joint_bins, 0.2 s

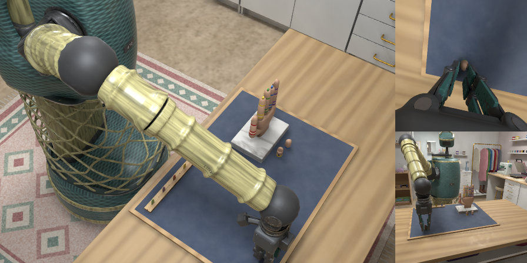R joints 133 28 9 79 -31 -57 16, 858 -457 48, 1 -1 -100, 22 98 0, 19. Torso joints 469. Camera 912 -982 1168, -26 56 -79, 90 43 1

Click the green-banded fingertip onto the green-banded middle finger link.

128 128 128 127 128 128 128 0 128
